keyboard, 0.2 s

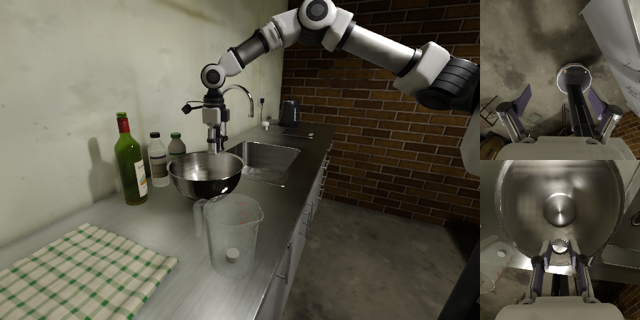R -79 227 675, -1 100 0, 23 1 97, 32. L 265 65 -59, 0 100 0, -38 0 92, 96. Camera 409, 1 37 93, 100 -2 0

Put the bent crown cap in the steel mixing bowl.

R> a18 f9 w6 l1 x6
